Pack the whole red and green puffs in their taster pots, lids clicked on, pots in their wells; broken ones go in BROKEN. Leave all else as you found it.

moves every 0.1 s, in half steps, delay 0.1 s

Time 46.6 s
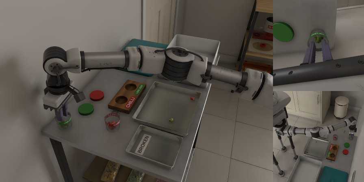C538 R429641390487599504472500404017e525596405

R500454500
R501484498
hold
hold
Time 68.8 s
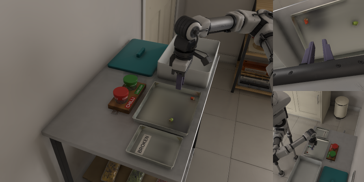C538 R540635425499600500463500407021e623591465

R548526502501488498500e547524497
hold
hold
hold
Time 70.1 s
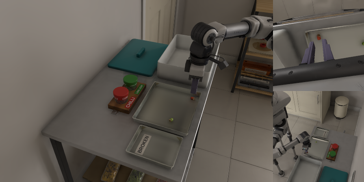C538 R548644426500600500471500404021e629596465

R500544500
R500530500
R500518500
R500508500
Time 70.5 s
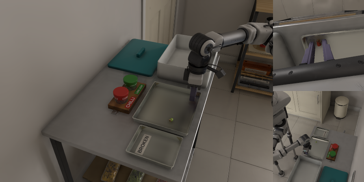C538 R548651426500600500472500404021e630600466

hold
hold
R500500500502500501490
hold
R500500500500500500500
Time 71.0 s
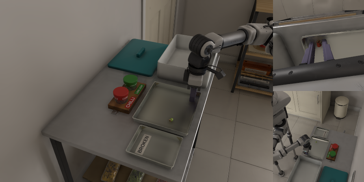C538 R548651426500600501472500404021e630600466

hold
R498494499500502500500
R496462495500512500500
R491432485500524500500
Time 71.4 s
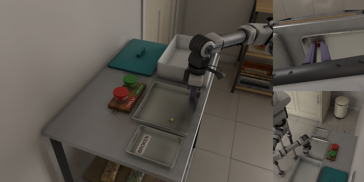C538 R548650426500600500471500404011e629598465

R475432453500534500500
R458452421500540500500
R443476400500542500500e389430491
R438492389500546500500e379428482
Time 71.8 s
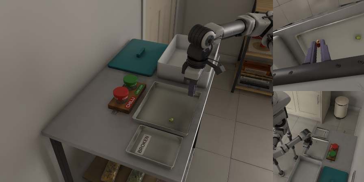C538 R542638415500600500448500414011e614585465

R437500387500548500500e364460480
R437502387499548502500e357486475
R437502387499548502500e353510470
R439502388499548502500e356514458
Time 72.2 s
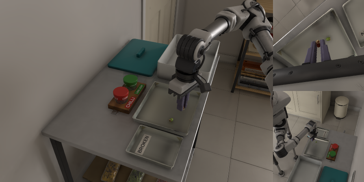C538 R529638392500600501423501436011e585580459

R438508389499546502500e363514446
R442518397499542502500e383500438
R459546427499538502500
R477568462499532502500
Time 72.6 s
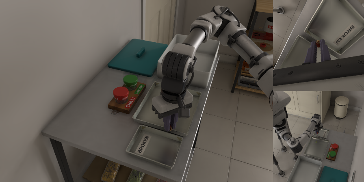C538 R517640370500600500407500462011e561581448

R491562487500520500500
R498536496
R502514501
R501504503499500502500
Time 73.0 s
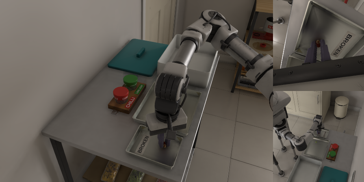C538 R516650367501600501404501474011e558584447

hold
hold
R500500500500500500509
hold
hold
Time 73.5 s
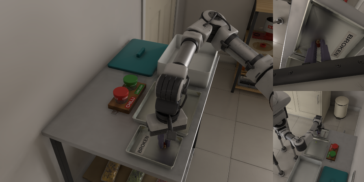C538 R516651368500600500404500474011e558584447

hold
hold
hold
R500496500
R500482500
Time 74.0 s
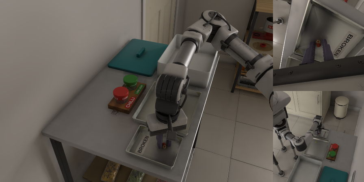C538 R516650368500600500404500474020e559584447

R501466503500504500500
R506454520500524500500
R512452541500546500500e538504526
R519462564500566500500e558508539
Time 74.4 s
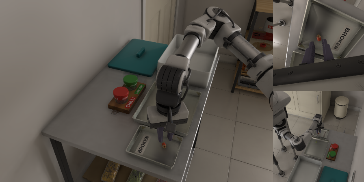C538 R517642371500600500401500489020e563581450

R523478579500578500500e577498542
R525488587500582500500
R525494584500582500500e585502538
R521498575500574500500e568522534
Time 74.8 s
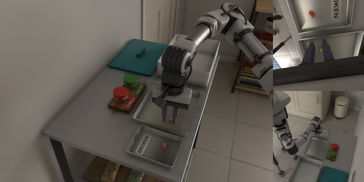C538 R522639388500600500410500544020e580581458

R517502558501562498500
R509502534501538498500
hold
hold
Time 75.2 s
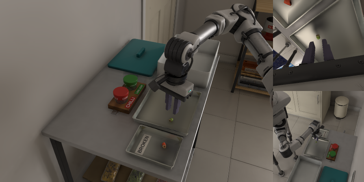C538 R524639396500600500427500568020e588582461

hold
hold
R501524498500492500500
R503548499500486500500
R503556499500488500500
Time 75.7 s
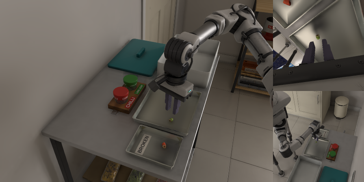C538 R524642396500600500425500566020e587585461

R501544498
R500530500
R500518500
R500510500
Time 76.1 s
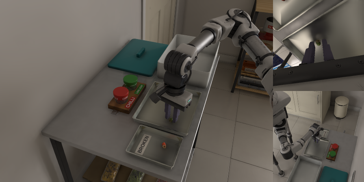C538 R524650396500600500422500563020e586587462

hold
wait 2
R500500500500500500490
hold
hold
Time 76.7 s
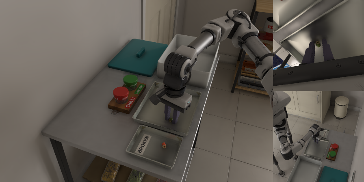C538 R524651396500600500422500563020e586588462

hold
R494484494
R485460483
R467450462
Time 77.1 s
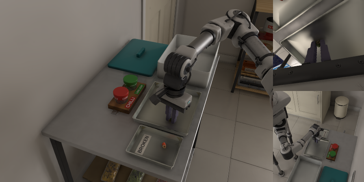C538 R523649395500600500422500563011e584586461

R446460440
R431478423
R425496417
R434516425
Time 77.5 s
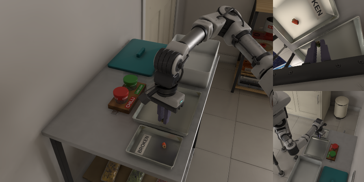C538 R512642383501600500422500563011e566582452

R451540443
R471546467
R487536487
R497520498
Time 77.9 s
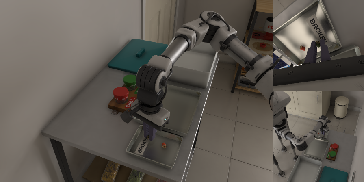C538 R503649372501600500422501563011e556585446

hold
hold
hold
R500500500500500500529
hold
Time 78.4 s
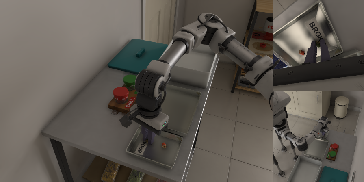C538 R503651372500600500422500563011e556585446

hold
hold
hold
hold
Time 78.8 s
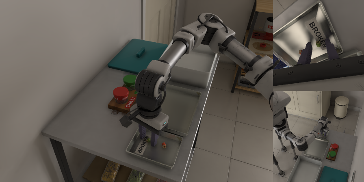C538 R503651372501600500422500563040e556585446

R500484500
R500456500
R500434500
R500426500
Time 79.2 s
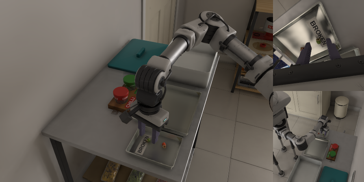C538 R503643372500600500422500563040e557582445

R500426500
R500426500
R500442500
R500470500
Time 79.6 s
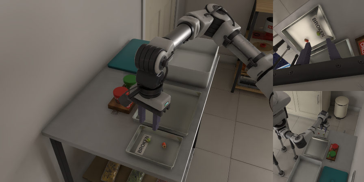C538 R503629372500600500422500563040e559576444

R500494500500500500500
hold
hold
hold
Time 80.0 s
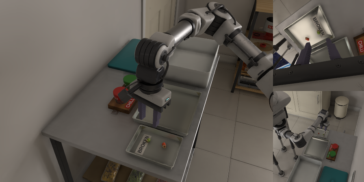C538 R503628372500600500422500563040e559575444

hold
hold
hold
hold
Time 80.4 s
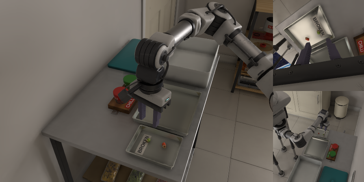C538 R503628372500600500422500563040e559575444

done
